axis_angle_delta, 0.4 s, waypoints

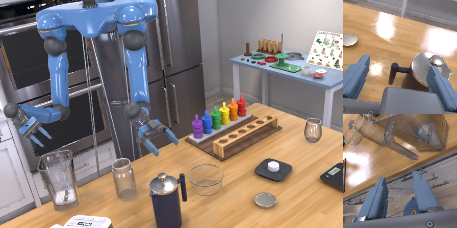R 486 -176 229, 28 74 -61, 57 -64 -51, 40. L 651 439 288, 57 69 -45, 77 -64 1, 94. Base. Camera 1872 720 1049, -88 -18 -44, -14 98 -11

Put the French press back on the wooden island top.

right position: 0.0 0.0 0.0; rotation: -0.91 0.35 0.23 0.1
left position: 0.1 0.0 -0.1
base: 0.0 0.0 0.0
